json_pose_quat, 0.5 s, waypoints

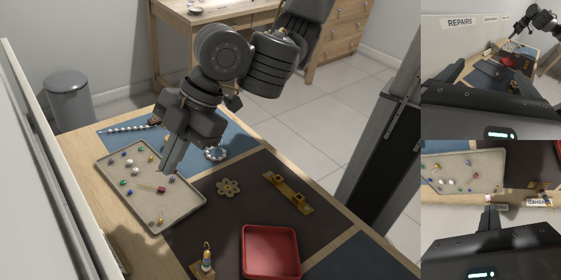R 582 -293 119, 44 -13 -89, 4 99 -12, 1. L 605 259 214, 24 -94 -24, -97 -23 -7, 110. Base. Camera 842 -10 507, -61 -46 -65, -63 77 4
{"right": {"position": [0.582, -0.293, 0.119], "rotation": [0.227, 0.006, 0.972, -0.063], "gripper": 0.001}, "left": {"position": [0.605, 0.259, 0.214], "rotation": [0.361, 0.604, -0.503, 0.501], "gripper": 0.110}, "base": [0.000, 0.000, 0.000]}

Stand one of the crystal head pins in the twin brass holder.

{"right": {"position": [0.535, -0.247, 0.150], "rotation": [0.405, 0.035, 0.909, -0.092], "gripper": 0.000}, "left": {"position": [0.604, 0.259, 0.214]}}
